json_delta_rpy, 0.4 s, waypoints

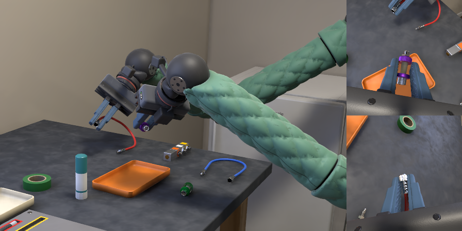R 997 10 943, 63 44 -64, 77 -22 60, 12. L 911 176 986, 29 -67 -68, -96 -17 -24, 20. Camera 1172 1429 1352, -25 -93 -26, -97 25 4

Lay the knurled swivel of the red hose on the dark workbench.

{"right": {"position": {"x": 27.6, "y": 8.5, "z": -29.9}, "rotation": {"roll": -1.4, "pitch": 17.7, "yaw": -10.7}, "grip": 0.00}, "left": {"position": {"x": 13.1, "y": 14.0, "z": -25.6}, "rotation": {"roll": -1.1, "pitch": 5.8, "yaw": 4.4}, "grip": 0.00}}
